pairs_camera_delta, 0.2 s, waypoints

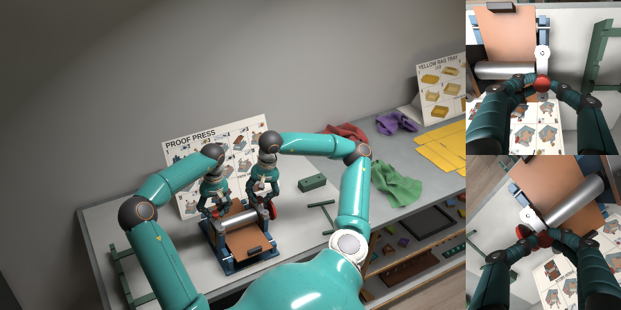R 92 144 1408, -9 78 62, -98 -18 9, 17, tips 0 -16 144, 12 15 145, -12 21 147. L -58 185 1354, 0 78 62, -92 24 -30, 18, tips 0 18 144, 12 -17 146, -12 -18 146. Base. Camera 1177, 0 -78 -63

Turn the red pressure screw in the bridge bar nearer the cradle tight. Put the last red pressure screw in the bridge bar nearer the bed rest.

R: position x=+0 y=+0 z=+1 rotation rx=-0.2 ry=+5.4 rz=+2.8 grip=-15 thumb thumb_x=+0 thumb_y=+17 thumb_z=-8 index index_x=+0 index_y=-12 index_z=-4 middle middle_x=+0 middle_y=-17 middle_z=-6 | L: position x=+0 y=+0 z=+0 rotation rx=+0.0 ry=+4.7 rz=+3.8 grip=-15 thumb thumb_x=+0 thumb_y=-27 thumb_z=-14 index index_x=+0 index_y=+22 index_z=-9 middle middle_x=+0 middle_y=+22 middle_z=-9 | base forward=+0 left=+0 turn_left=+0.0
